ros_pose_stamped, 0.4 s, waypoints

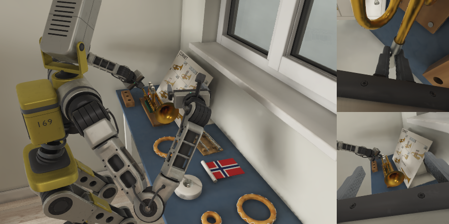R 397 -205 348, 42 91 -7, 91 -42 2, 110. L 502 400 75, 64 38 -67, -76 17 -63, 12. Base. Camera -103 -907 763, 45 73 -52, 86 -51 2
right_pose: {position: {x: 0.3975, y: -0.2055, z: 0.3482}, orientation: {x: -0.613, y: -0.401, z: -0.577, w: 0.361}}
right_gripper: {position: 0.1100}
left_pose: {position: {x: 0.5018, y: 0.4000, z: 0.0748}, orientation: {x: -0.636, y: 0.655, z: -0.097, w: 0.395}}
left_gripper: {position: 0.0122}
base: {forward: 0.0000, left: 0.0000, turn_left: 0.000}

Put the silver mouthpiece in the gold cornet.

right_pose: {position: {x: 0.3974, y: -0.2055, z: 0.3482}, orientation: {x: -0.613, y: -0.401, z: -0.577, w: 0.361}}
left_pose: {position: {x: 0.5018, y: 0.4001, z: 0.0750}, orientation: {x: -0.636, y: 0.655, z: -0.097, w: 0.396}}
left_gripper: {position: 0.0422}
base: {forward: -0.0001, left: 0.0000, turn_left: 0.000}
